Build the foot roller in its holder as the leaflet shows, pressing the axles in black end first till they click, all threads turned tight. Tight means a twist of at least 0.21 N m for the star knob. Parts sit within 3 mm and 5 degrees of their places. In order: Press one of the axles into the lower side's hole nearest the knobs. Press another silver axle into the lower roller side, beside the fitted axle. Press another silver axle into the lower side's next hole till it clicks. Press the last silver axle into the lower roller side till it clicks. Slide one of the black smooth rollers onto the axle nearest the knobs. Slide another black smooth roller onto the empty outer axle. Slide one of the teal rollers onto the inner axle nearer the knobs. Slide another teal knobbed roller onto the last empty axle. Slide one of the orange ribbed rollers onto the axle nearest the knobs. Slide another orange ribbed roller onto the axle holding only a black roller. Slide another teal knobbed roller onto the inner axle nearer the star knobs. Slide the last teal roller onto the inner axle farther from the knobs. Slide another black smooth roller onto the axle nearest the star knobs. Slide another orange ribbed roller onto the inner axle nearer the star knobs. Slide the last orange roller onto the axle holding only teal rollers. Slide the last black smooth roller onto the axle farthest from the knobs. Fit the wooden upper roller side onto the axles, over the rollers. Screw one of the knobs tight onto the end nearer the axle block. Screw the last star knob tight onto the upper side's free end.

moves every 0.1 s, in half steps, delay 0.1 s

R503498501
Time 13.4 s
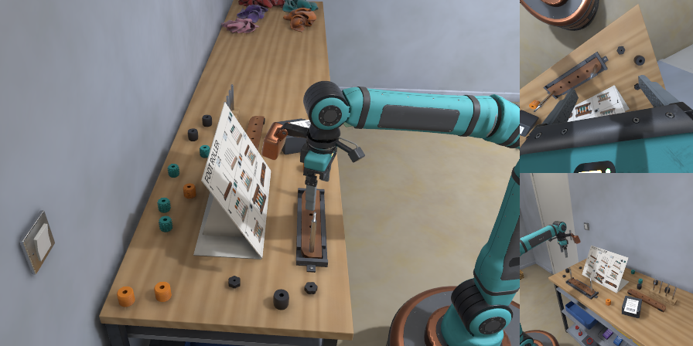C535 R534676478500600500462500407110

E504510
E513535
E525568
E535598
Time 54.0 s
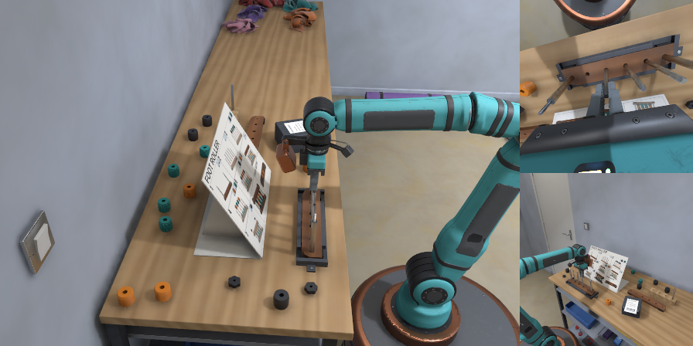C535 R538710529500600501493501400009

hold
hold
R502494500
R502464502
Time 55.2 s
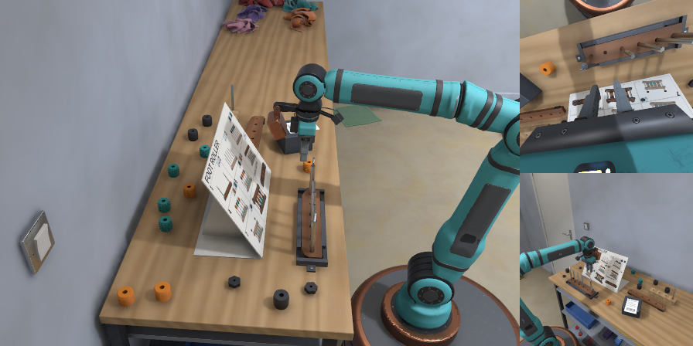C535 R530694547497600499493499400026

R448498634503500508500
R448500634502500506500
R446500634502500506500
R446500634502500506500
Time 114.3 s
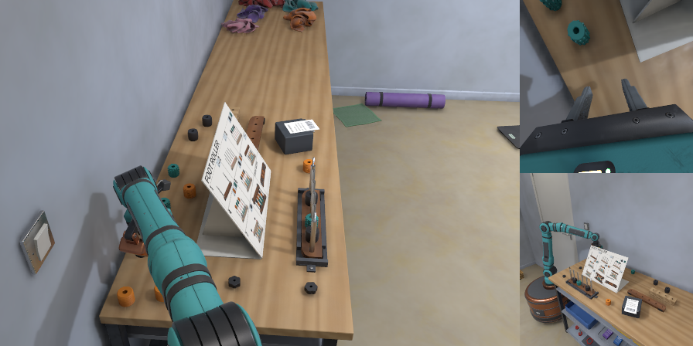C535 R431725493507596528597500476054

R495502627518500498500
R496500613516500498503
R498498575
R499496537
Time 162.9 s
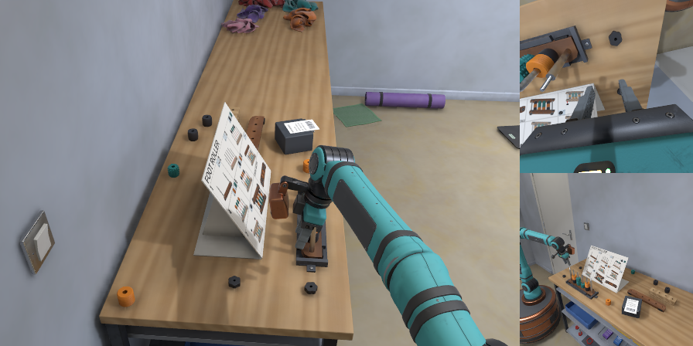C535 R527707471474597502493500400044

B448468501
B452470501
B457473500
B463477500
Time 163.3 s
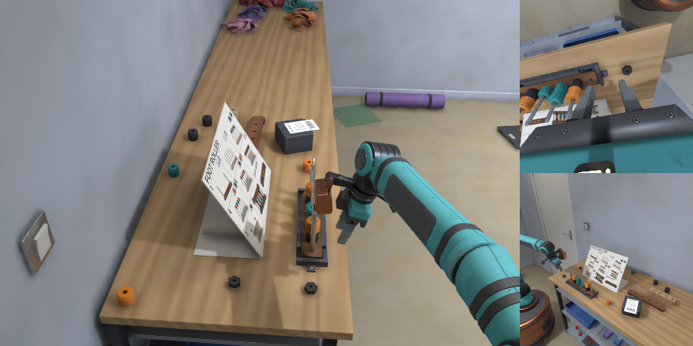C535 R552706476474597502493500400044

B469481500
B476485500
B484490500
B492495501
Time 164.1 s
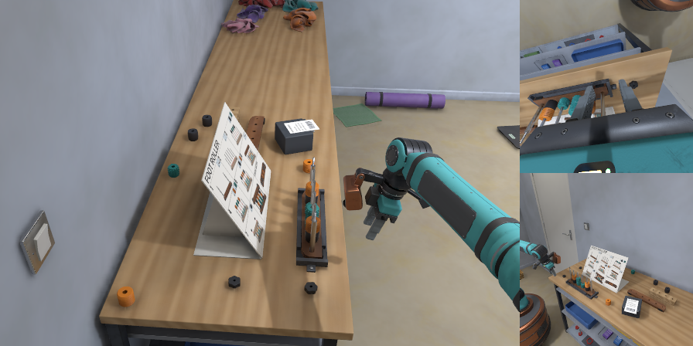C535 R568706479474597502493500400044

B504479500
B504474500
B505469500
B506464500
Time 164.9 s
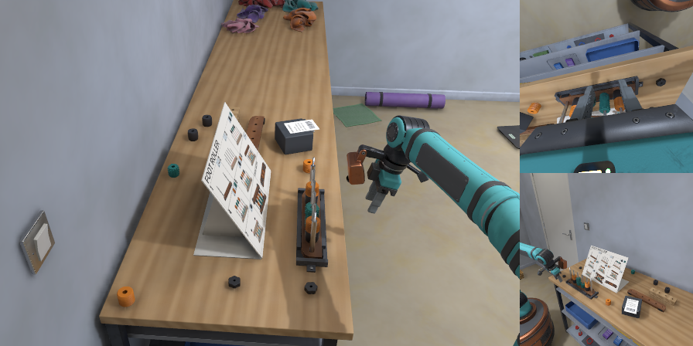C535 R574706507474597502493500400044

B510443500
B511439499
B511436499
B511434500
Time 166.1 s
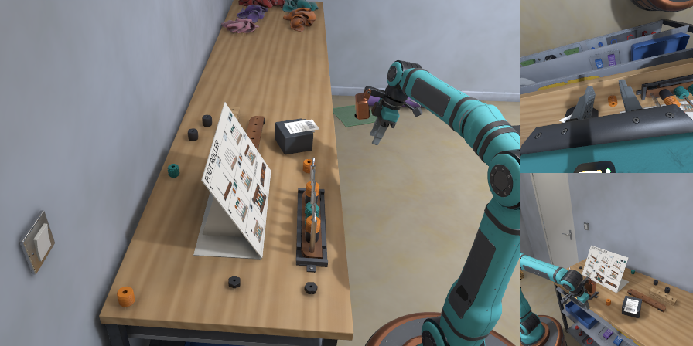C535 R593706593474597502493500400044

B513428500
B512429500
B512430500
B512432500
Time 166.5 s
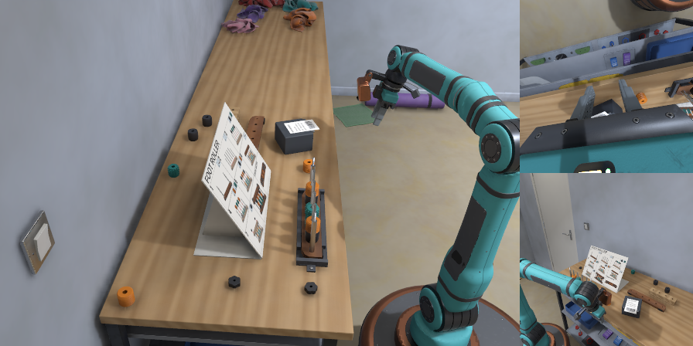C535 R600706624474597502493500400044

B511434500
B511437499
B510440499
B510444500
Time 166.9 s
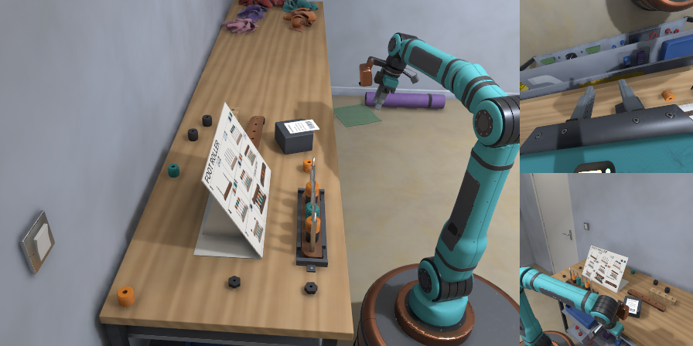C535 R606706652474597502493500400044

B509448500
B508452500
B507456500
B507460500
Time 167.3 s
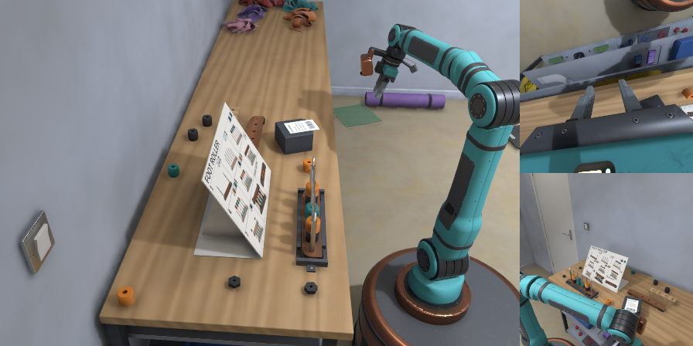C535 R611706674474597502493500400044

B506465500
B505470500
B504475500
B504480500
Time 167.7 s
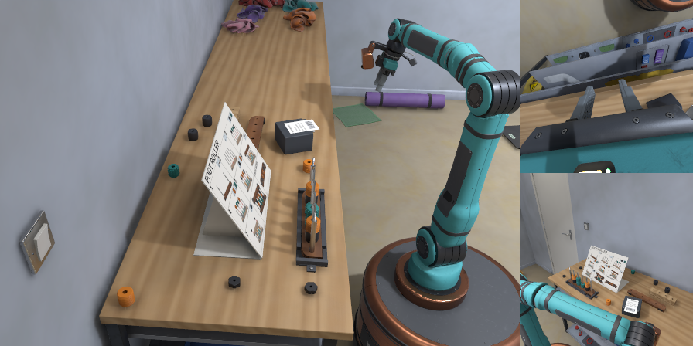C535 R614706688474597502493500400044

B503486500
B502491500
hold
hold
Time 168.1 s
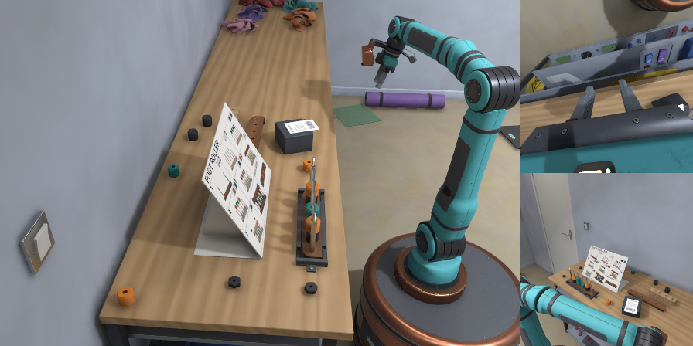C535 R615706693474597502493500400044

hold
hold
hold
R467496486500494502500
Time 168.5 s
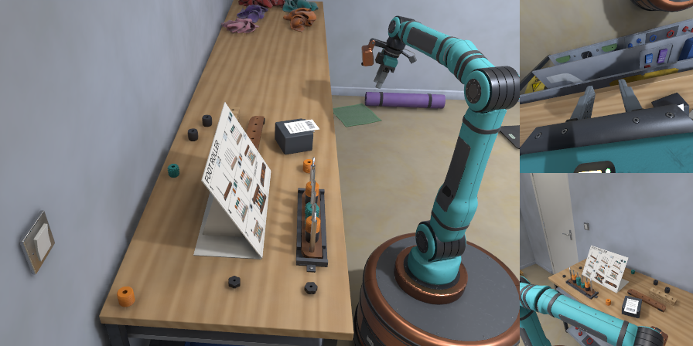C535 R615706693474597502493500400044

R432494475500486506500
R395492463501480508500
R380490457500476508500
R369490452500476510500
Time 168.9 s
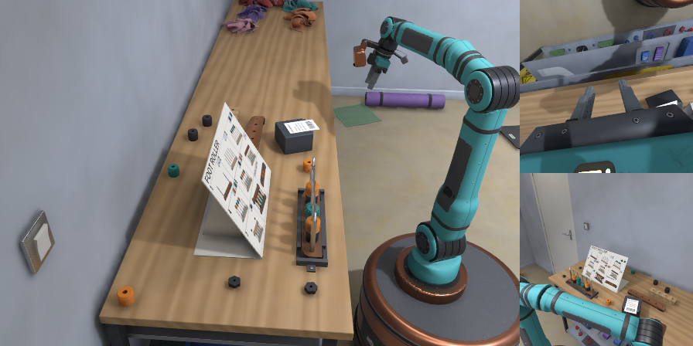C535 R604706690472596500501500400044

R367492449500474510503
R367496446499474512500
R369498445497474512500
R369500442496474512500
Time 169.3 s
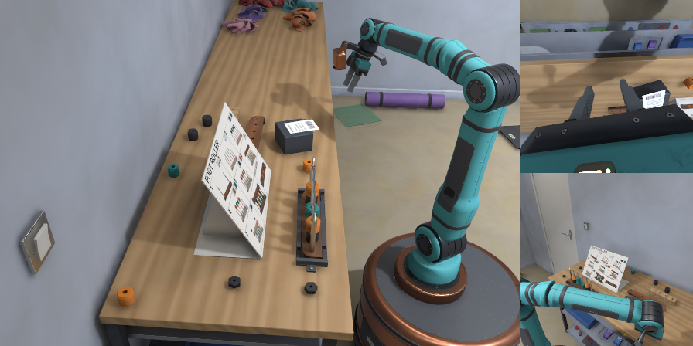C535 R581705682467594495515500401047

R370500439496474511500
R370502436498474512500
R373504433497474512500
R374508432497474512500
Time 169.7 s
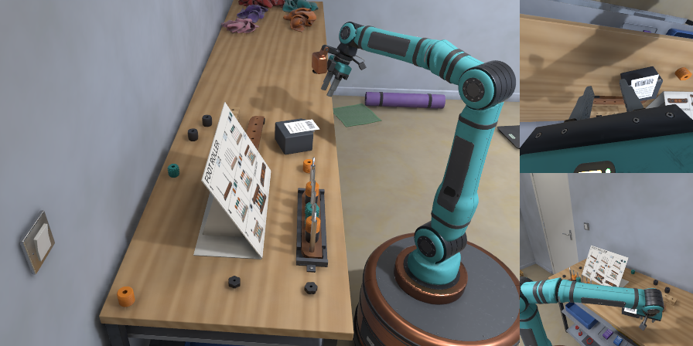C535 R560706672463592489530500405047

R376510429494474511503
R376512426494474511500
R378514423495474511500
R380514422495474511500
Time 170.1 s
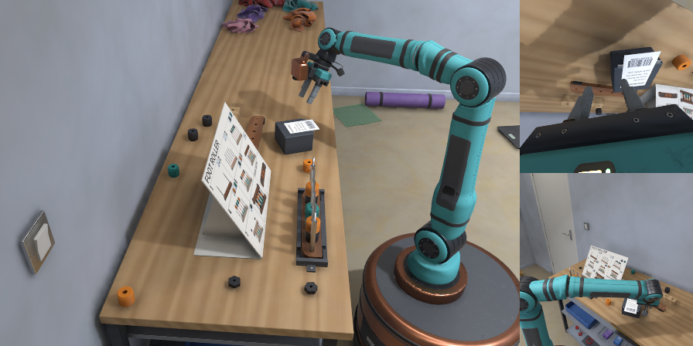C535 R539708661461590481544500410050

R383514422495474509500
R381516422493474508500
R382518421494474510500
R383518420493474510500
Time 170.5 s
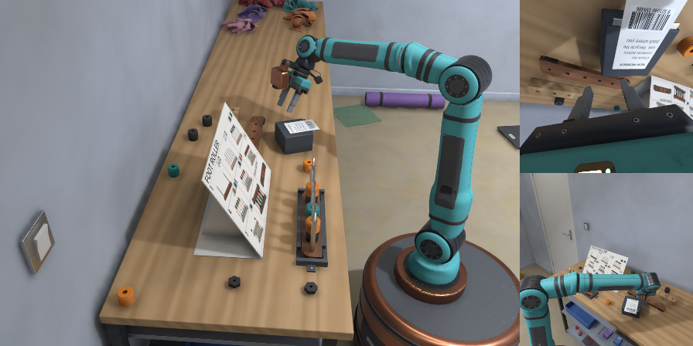C535 R519711648460588472557500418050

R385518420493474510500
R384518420491474508500
R384518421492474509503
R383518421492474509500
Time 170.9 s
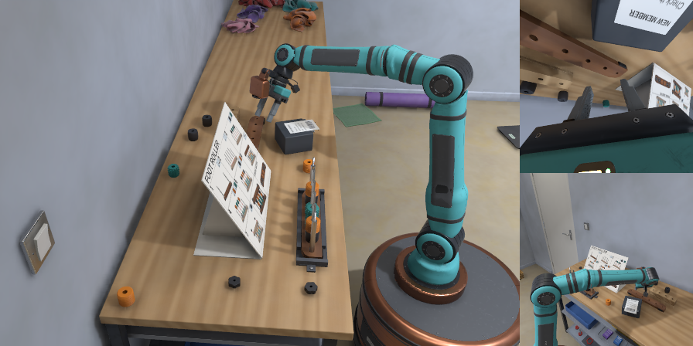C535 R499714635461584463569500427050

R384518421493474507500
R385518419491474505500
R385518420492474507500
R384516421491474508500
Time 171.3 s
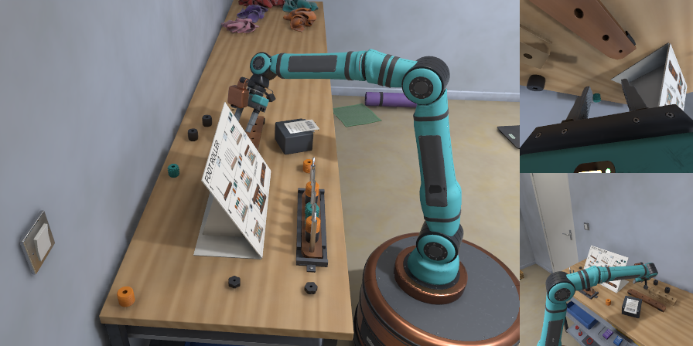C535 R479717622465582454579500438053

R385516421490474507500
R385518422490474507500
R387518423490474506500
R385518424490476506500
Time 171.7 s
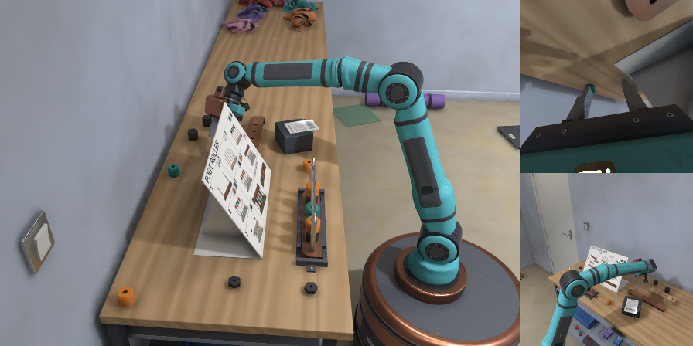C535 R460721609469578446587500451053

R388516422489476506503
R387516424491476504500
R389516423491474504500
R395516428491476504500
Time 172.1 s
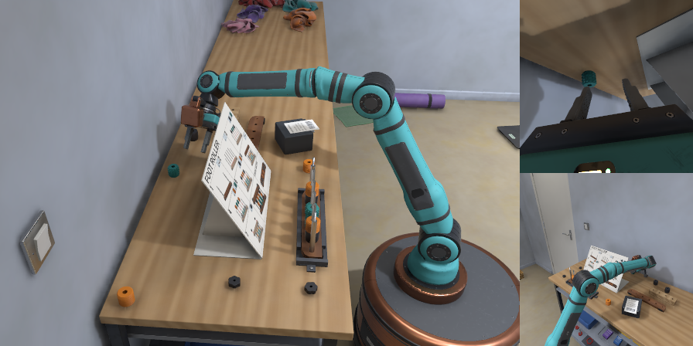C535 R441724596476574438593500464056

R406514434491478503500
R437508455492486502500
hold
hold
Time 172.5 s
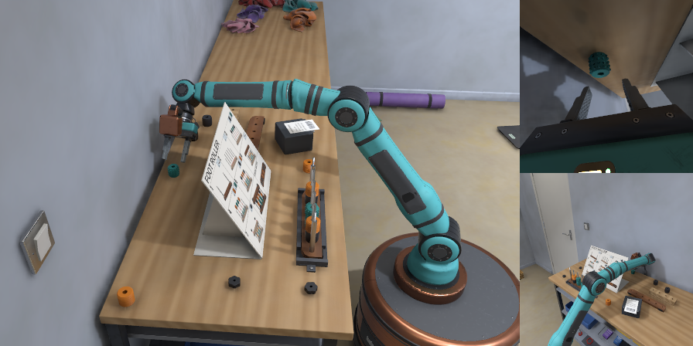C535 R426727586483571432597500475056

hold
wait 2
R502498500
hold
R502496501
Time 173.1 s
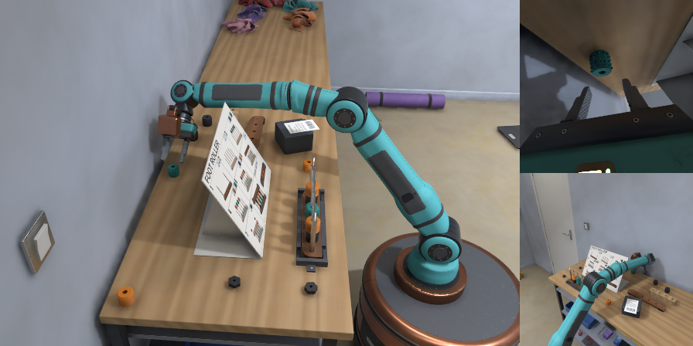C535 R425726586483571432597500475056

hold
hold
R500522502
R499546502500498500500
R499556502
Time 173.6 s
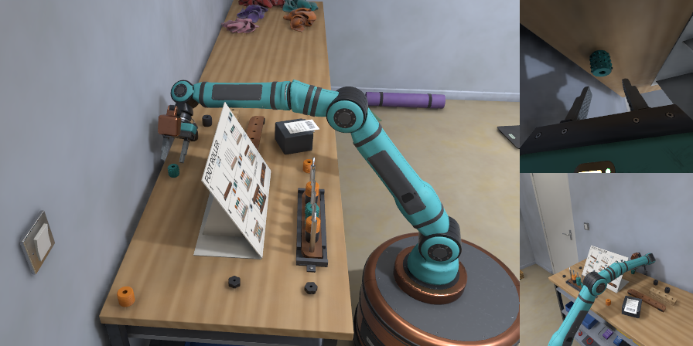C535 R425727586483571432597500475056

R500548502
R502528501
R502514501
hold
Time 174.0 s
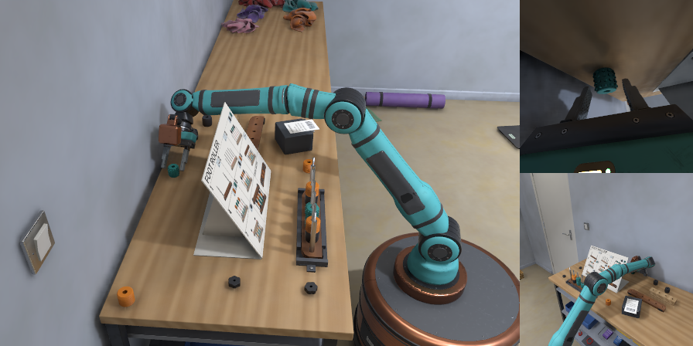C535 R425736586483571431597500476056

hold
R502498500500500500460
R502496500500500500460
R502496500500500500460
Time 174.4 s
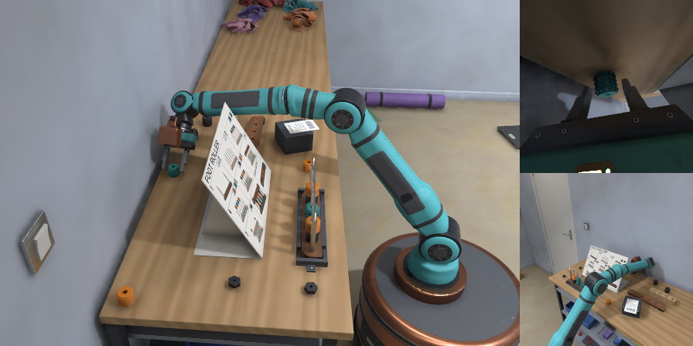C535 R425737587483571431597500476044

R502496500500500500490
R502496500500500500490
R502496500500500500490
hold
hold
R502498501
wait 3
R506464501500502502500
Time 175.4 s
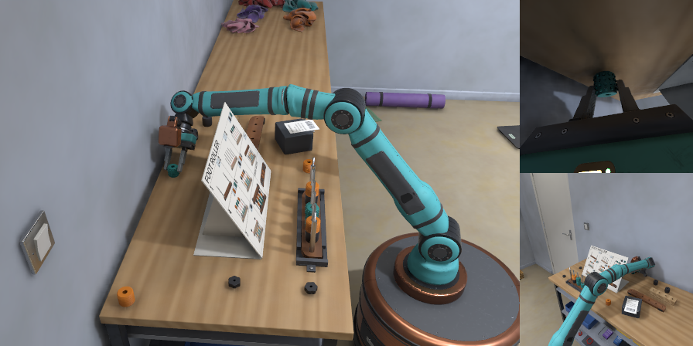C535 R425737586483571431597500476038

R513430501500506500500
R528396503500514502500
R543382505500520500500
R554374506500524500500
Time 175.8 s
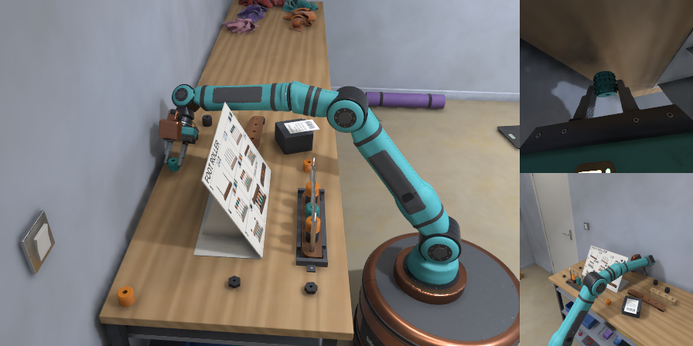C535 R426728587481571432596500473038

R557372507500526500500
R556374508500528500500
R557374507501528502500
R556374508501528502500
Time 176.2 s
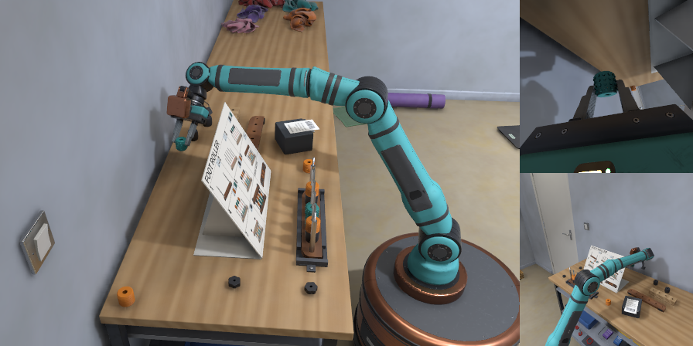C535 R435707588472571436591500459038

R557374507500528500500
R558374507500528500500
R560376506500528500500
R567378499499530503500
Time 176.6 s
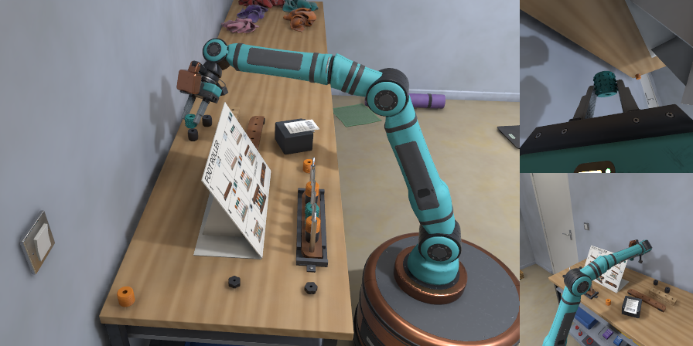C535 R444687589461571441583500445038

R574386493500532503500
R586400480500534500500
R597416468500536500500
R605442456500538500500
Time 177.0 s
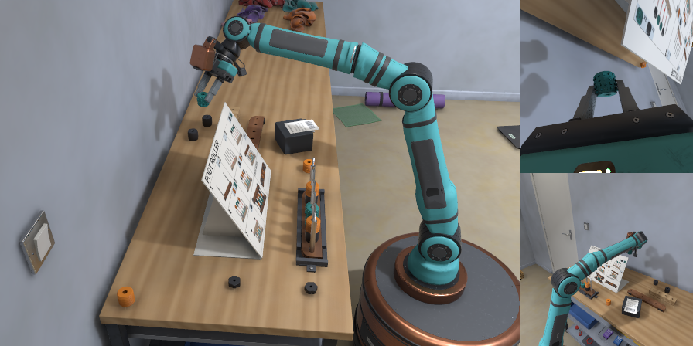C535 R456668588451571449572500431038

R611466445501540501500
R609494437502538501500
R608516430500534500500
R602534428500532500500
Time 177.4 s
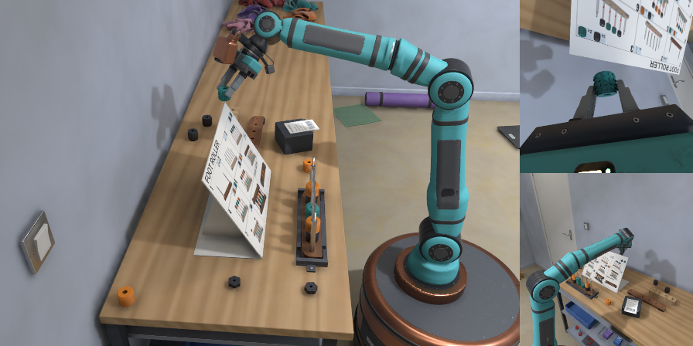C535 R473661580440571461555500416038

R600546427500530500500
R598552425500528500500
R596554426500526500500
R596556425501526498500
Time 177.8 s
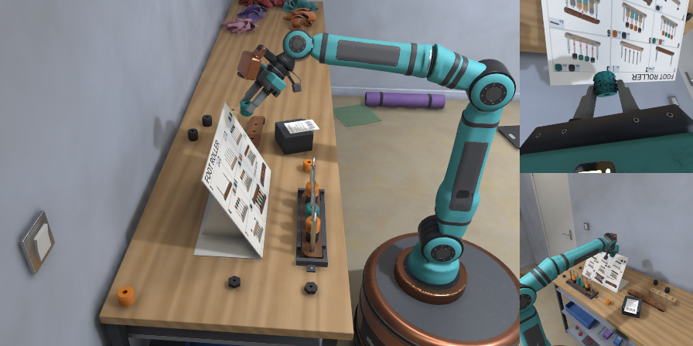C535 R490668567434570473538500408038

R596556425500526500500
R596556424500526500500
R596556425500526500500
R596556426500528500500
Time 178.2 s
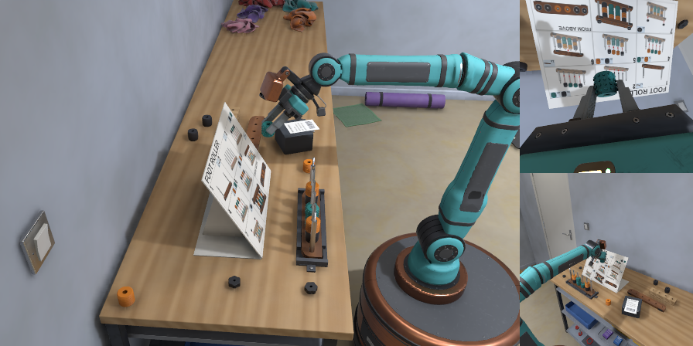C535 R506678554431570484523500403038

R596556425500528500500
R597554424500526500500
R595554426498526500500
R589552430498524500500
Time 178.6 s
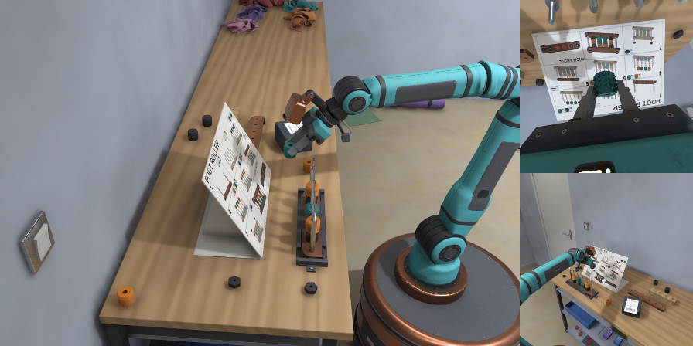C535 R522688542429570495507501400038

R578546439498522498500
R554530458500516498500
R529516479
hold
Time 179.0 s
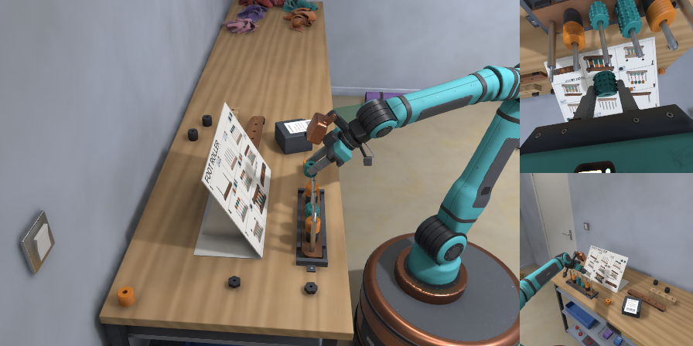C535 R535696531429570504494500400038

hold
hold
R506498496
R507500491
R507504491
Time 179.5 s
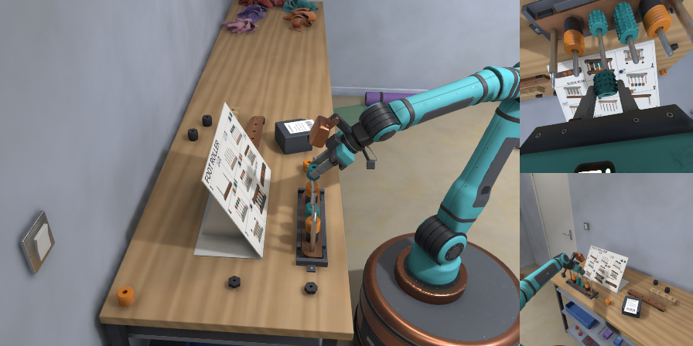C535 R536697531430571505493500400038

R504510496
R502518498
R502530500
R502556500
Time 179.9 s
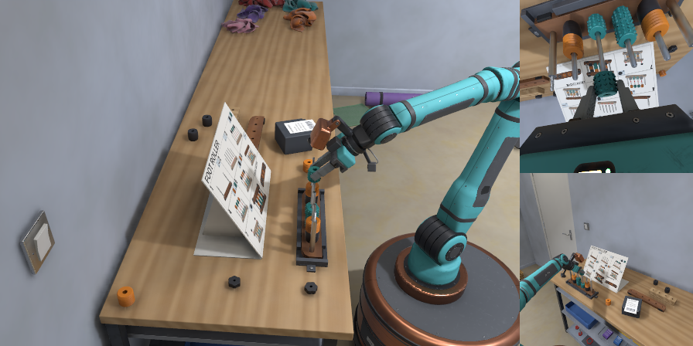C535 R536698530430571505493501400038

R502582500
R502600500
R504602500
R504578500
